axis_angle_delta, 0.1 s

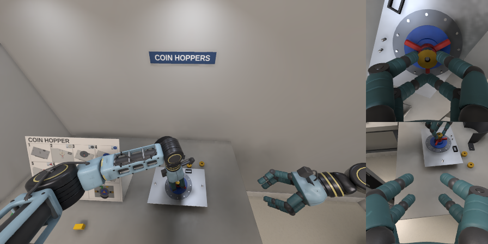R 287 -303 227, 20 76 -62, 97 -26 0, 38, tips 19 -27 131, 19 27 131, -19 27 131, -19 -27 131. L 416 -7 96, 1 0 -100, -95 -32 0, 21, tips 19 19 130, 19 -18 130, -19 -5 126, -19 5 126. Base. Camera 139 -15 663, 77 -8 -63, -11 -99 0

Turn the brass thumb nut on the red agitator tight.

right position: 0.0 0.1 0.0; rotation: -0.99 -0.08 -0.12 0.1; thumb: 0.0 0.0 0.0; index: 0.0 0.0 0.0; middle: 0.0 0.1 0.0; ring: 0.0 0.0 0.0
left position: 0.2 0.4 0.0; rotation: 0.00 0.01 -1.00 9.3; gripper: 0.6; thumb: -0.1 -2.5 -1.1; index: 0.0 3.4 -2.0; middle: 0.0 2.1 -1.4; ring: 0.0 -2.1 -1.4
base: 0.0 0.0 0.0
